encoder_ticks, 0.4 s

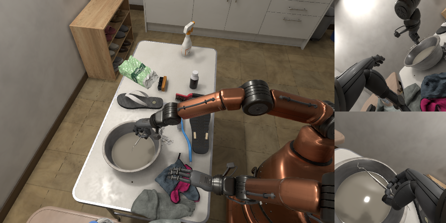R joints -17 69 -25 56 -5 14 34, 745 -80 138, 18 24 -95, 95 -29 10, 0, tips 14 27 90, 16 39 91, 6 38 54, -8 36 48. L joints -10 35 -4 134 9 -57 -19, 525 97 193, 53 -8 -84, -84 4 -54, 81, tips 13 31 89, 17 -110 89, 4 -110 91, -11 -111 88. Torso joints 32. Camera 551 380 947, 10 -61 -79, -98 -17 1
1860,2837,1763,2682,1994,2206,2431,0,14,27,90,16,39,91,6,38,54,-8,36,48,1938,2443,2005,3568,2151,1399,1836,81,13,31,89,17,-110,89,4,-110,91,-11,-111,88,32

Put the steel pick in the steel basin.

1852,2894,1757,2587,1999,2239,2446,0,14,30,89,18,34,87,5,38,54,-8,36,48,1978,2417,1982,3578,2072,1381,1841,81,13,31,89,17,-110,89,4,-110,91,-10,-111,88,32
